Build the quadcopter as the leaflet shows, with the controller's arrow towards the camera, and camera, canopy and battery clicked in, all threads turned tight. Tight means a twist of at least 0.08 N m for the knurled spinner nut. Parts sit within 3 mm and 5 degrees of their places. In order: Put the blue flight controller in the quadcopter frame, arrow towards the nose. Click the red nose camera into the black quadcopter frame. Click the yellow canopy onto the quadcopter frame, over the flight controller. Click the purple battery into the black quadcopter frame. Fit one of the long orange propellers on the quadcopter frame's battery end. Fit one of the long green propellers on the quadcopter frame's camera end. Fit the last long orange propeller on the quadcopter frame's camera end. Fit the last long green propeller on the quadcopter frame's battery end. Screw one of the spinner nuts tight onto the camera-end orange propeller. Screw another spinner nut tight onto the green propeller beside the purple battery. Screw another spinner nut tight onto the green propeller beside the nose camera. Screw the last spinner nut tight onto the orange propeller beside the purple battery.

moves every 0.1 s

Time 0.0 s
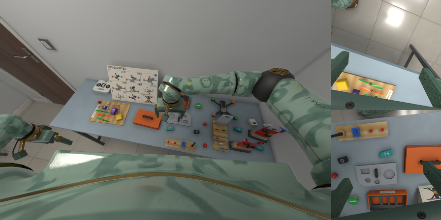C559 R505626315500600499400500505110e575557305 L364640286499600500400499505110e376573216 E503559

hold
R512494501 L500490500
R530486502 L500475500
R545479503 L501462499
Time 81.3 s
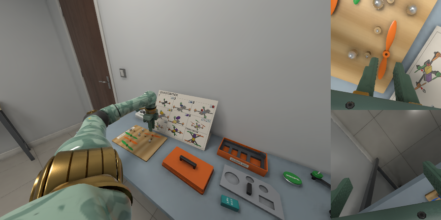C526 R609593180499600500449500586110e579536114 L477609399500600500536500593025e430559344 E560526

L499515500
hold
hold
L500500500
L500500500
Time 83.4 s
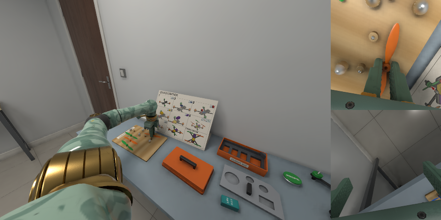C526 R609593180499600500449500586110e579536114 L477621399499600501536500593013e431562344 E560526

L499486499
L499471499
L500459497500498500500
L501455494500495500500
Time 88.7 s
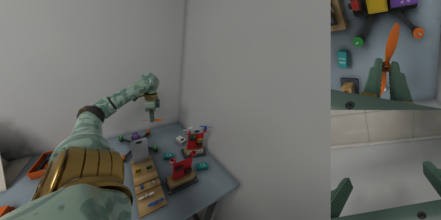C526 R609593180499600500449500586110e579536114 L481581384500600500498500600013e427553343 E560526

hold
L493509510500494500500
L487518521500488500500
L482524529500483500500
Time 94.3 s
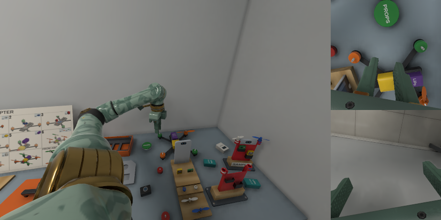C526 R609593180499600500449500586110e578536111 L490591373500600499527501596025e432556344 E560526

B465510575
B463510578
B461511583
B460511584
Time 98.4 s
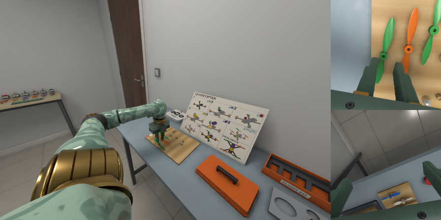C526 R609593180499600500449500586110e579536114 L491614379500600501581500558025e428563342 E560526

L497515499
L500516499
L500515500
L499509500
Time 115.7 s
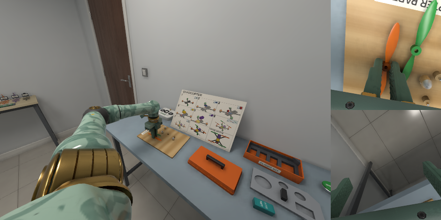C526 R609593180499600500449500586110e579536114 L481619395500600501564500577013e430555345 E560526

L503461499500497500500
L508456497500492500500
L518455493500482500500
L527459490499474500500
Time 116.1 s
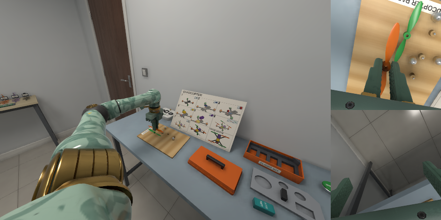C526 R609593180500600500449500586110e579536114 L485602394500600501553499585013e431551345 E560526

L528467490499473500500
L523478492499477500500
L513489495499487500500
L504496498
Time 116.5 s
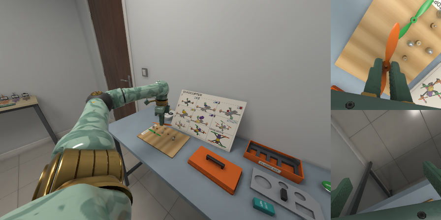C526 R609593180499600500449500586110e579536114 L495591391500600500524500597013e436540348 E560526

hold
hold
hold
B501500495
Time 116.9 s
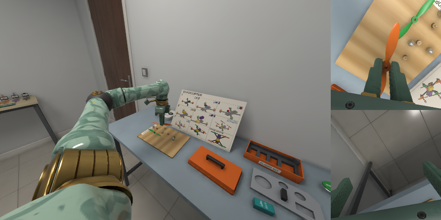C526 R609593180499600500449500586110e579536114 L495591391500600500524500597013e436540348 E560526

B504499486
B507497475
B510496464
B512495454
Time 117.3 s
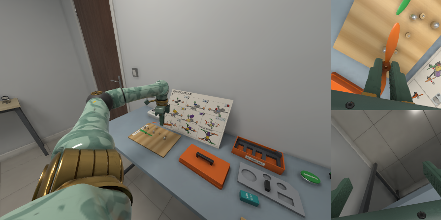C526 R609593180500600500449500586110e580536116 L495591391500600500524500597013e433540347 E560526

B514495446
B516494439
B518493432
B520492426
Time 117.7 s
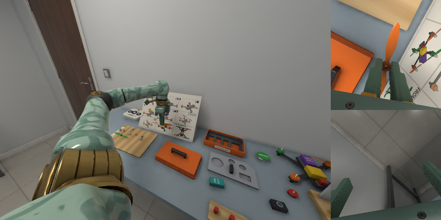C526 R609593180500600500449500586110e581536116 L495592391500600500524500597013e432540347 E560526

B521492422
B522491419
B522491417
B522491417
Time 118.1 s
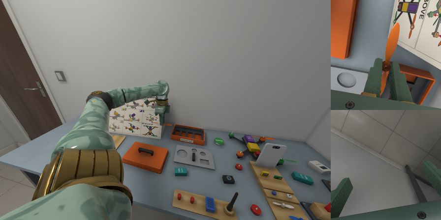C526 R609593180499600500449500586110e581536117 L495592391500600500524500597013e431540346 E560526

B522491418
B521491422
B520492424
B518492430
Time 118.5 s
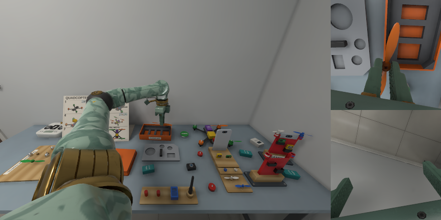C526 R609593180499600500449500586110e581536116 L495592391500600500524500597013e431540347 E560526

B517493438
B515494445
B512496453
B510497462
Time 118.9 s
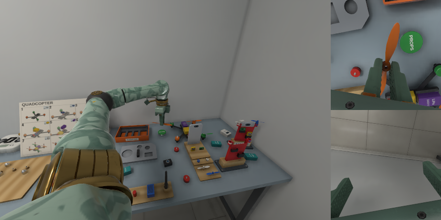C526 R609593180499600500449500586110e580536115 L495592391500600500524500597013e434540347 E560526

B507497473
B505498483
hold
hold
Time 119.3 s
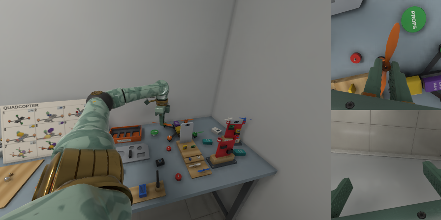C526 R609593180499600500449500586110e579536114 L495591391500600500524500597013e436540348 E560526

hold
hold
hold
L511505497500488500500
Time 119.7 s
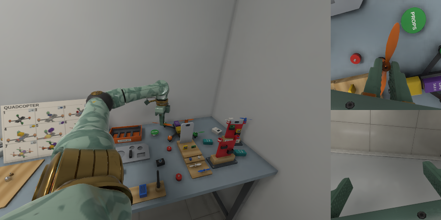C526 R609593180499600500449500586110e579536114 L495592391500600500523500597013e436540348 E560526

L522510494500477500500
L530516492501470500500
L529520492501471500500
L519522495501480499500
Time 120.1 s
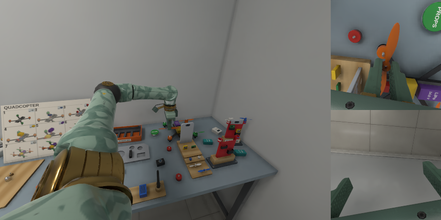C526 R609593180499600500449500586110e579536114 L507599388499600501484499599013e445532350 E560526

L508523498500491499500
L501522499
L500520500
L500512499
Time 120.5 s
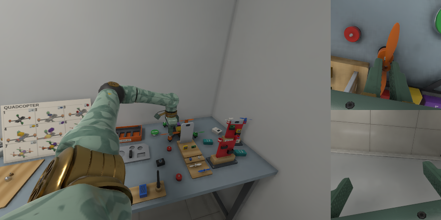C526 R609593180499600500449500586110e579536114 L508608387500600501480499598013e448532351 E560526

hold
hold
hold
L499501500
L499502499
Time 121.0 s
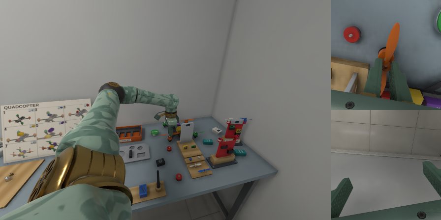C526 R609593180499600500449500586110e579536114 L508608387500600501480499598013e448532351 E560526

L499506499500499500500
L499508499
L499510500
L500510500
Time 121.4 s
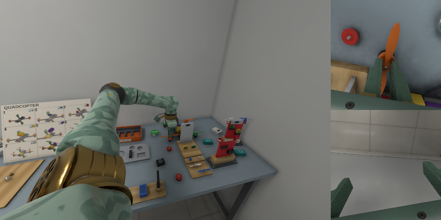C526 R609593180499600500449500586110e579536114 L508612387500600501479499598013e449533351 E560526

hold
L500501500
hold
hold
L499501500500500500512
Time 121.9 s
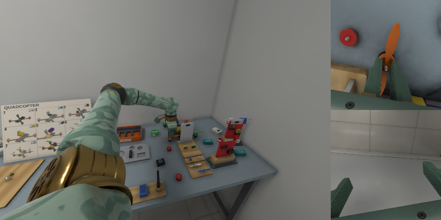C526 R609593180499600500449500586110e579536114 L508613387500600501479499598013e449533352 E560526

hold
hold
hold
L499493500
L499480499500501500500e491501498
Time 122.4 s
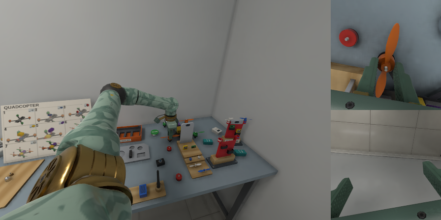C526 R609593180499600500449500586110e579536114 L507612387500600501479499598025e449533351 E560526

L491471495500510499500
L475471487499524500500
L467479483500531500500
L468487484500531500500
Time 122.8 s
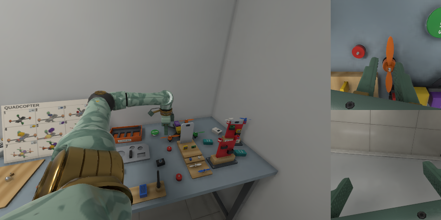C526 R609593180499600500449500586110e580536114 L499602383501600501506499600025e435543348 E560526

L477494488500523500500
L489498494
L497499498499503501500
hold
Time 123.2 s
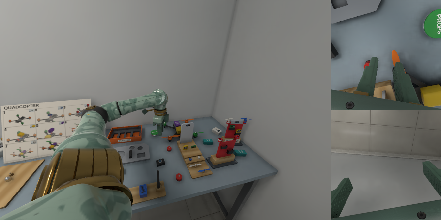C526 R609593180499600500449500586110e579536114 L493600380501600500526500597025e430554345 E560526

hold
B499500502
B498501509
B496503520
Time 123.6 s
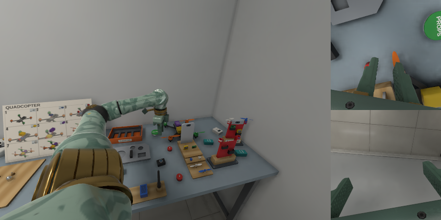C526 R609593180499600500449500586110e579536114 L493600380500600500526500597025e430553345 E560526

B493505530
B491506540
B489507549
B487508558
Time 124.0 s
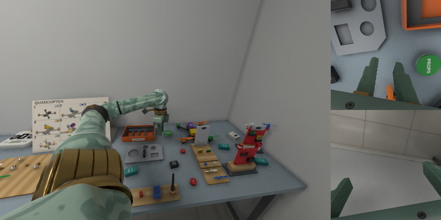C526 R609593180499600500449500586110e579536114 L493600380500600500526500597025e430553345 E560526

B484509565
B483510572
B482511576
B481511580
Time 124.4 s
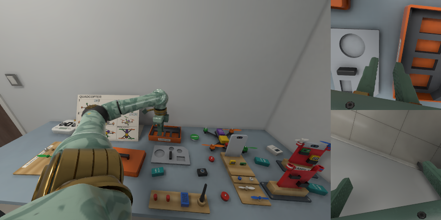C526 R609593180499600500449500586110e580536114 L493600380500600500526500597025e430553345 E560526

B480511583
B481511584
B481511584
B481511582
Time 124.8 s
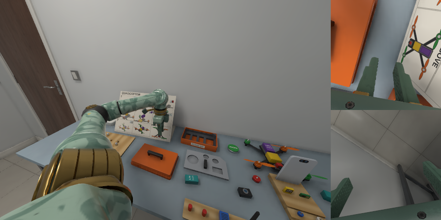C526 R609593180499600500449500586110e579536114 L493600380500600500526500597025e430553345 E560526

B481511578
B482510573
B484509568
B486508561
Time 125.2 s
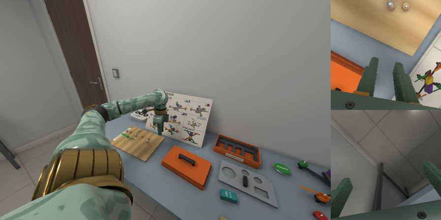C526 R609593180499600499449500586110e580536114 L493600380501600500526500597025e430553345 E560526

B488508553
B490507544
B492505535
B494503524
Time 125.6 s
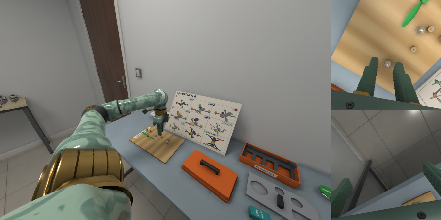C526 R609593180500600499449500586110e580536114 L493600380501600499526500597025e430553345 E560526

B497502514
hold
hold
hold
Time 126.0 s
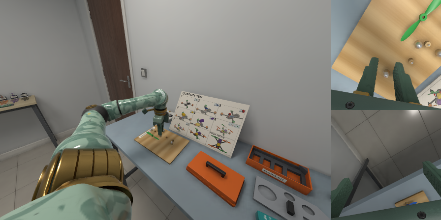C526 R609593180499600500449500586110e579536114 L493600380500600500526500597025e430553345 E560526

hold
hold
hold
L489500511500508500500
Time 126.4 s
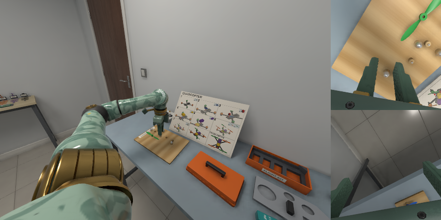C526 R609593180499600500449500586110e579536114 L493600380500600500527500596025e430553345 E560526

L477500523500516500500
L466501535501524500500
L462504540501527500500
L468513533501523500500
